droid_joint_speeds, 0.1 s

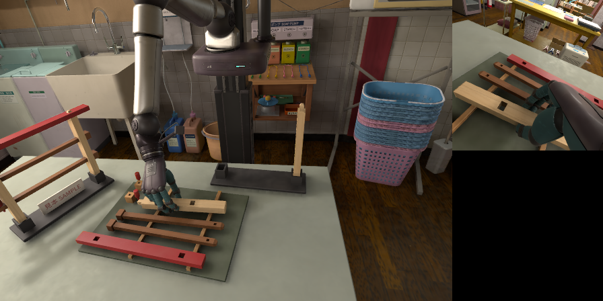R joints 18 70 3 85 102 27 -112, 625 -35 43, -3 35 -94, 100 8 0, 25, tips 16 27 125, 21 67 126, 3 67 126, -10 40 66, -22 39 60. Torso joints 816. Base. Camera 1150 269 590, -81 -22 -55, -21 97 -8

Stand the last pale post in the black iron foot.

[-0.01, -0.26, -0.02, 0.14, -0.21, -0.01, 0.26, 0.90, 0.000, 0.000, 0.000, 0.000, 0.000, 0.000, 0.000, 0.000, 0.000, 0.000, 0.000, 0.000, 0.000, 0.000, 0.000, 0.000, 0.000, 0.000, 0.00]
